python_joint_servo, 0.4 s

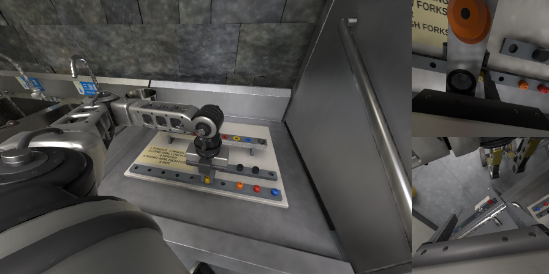R joints 154 75 -100 131 -41 116 -114, 211 -280 296, 0 0 -100, 0 100 0, 110. L joints 71 64 -76 135 -98 93 97, 310 220 44, 0 0 -100, 47 -88 0, 17. Torso joints 299. Base. Head 40 38. Camera 106 56 414, 60 51 -62, 64 -77 0
right.servo_j([2.681, 1.312, -1.749, 2.283, -0.718, 2.022, -1.993])
right.gripper.move(0.110)
left.servo_j([1.238, 1.125, -1.327, 2.354, -1.711, 1.628, 1.692])
left.gripper.move(0.017)
torso.move(0.299)
base.move(0.000, 0.000, 0.000)
head.move(0.699, 0.665)

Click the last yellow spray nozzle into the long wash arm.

right.servo_j([2.682, 1.310, -1.748, 2.279, -0.716, 2.023, -1.993])
left.servo_j([1.378, 1.122, -1.280, 2.357, -1.547, 1.711, 1.710])
left.gripper.move(0.000)
torso.move(0.298)
head.move(0.697, 0.664)
